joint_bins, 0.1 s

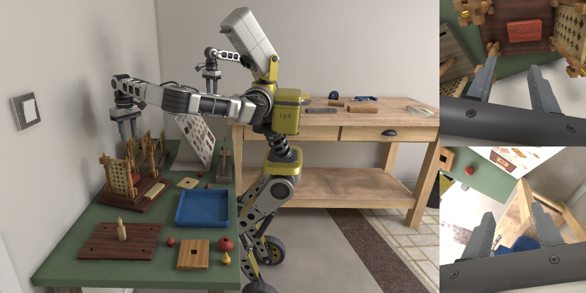R joints 137 64 -115 112 -65 100 -12, 367 -291 310, 0 -1 -100, 85 -53 0, 46. L joints 110 46 -104 74 -78 94 5, 525 316 244, 0 1 -100, 36 93 1, 40. Torso joints 367. Base. Camera -109 1211 633, 25 -89 -39, -96 -27 0

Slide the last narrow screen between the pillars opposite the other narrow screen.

128 128 128 128 128 128 128 108 126 117 131 128 129 128 123 93 128 128 128 128
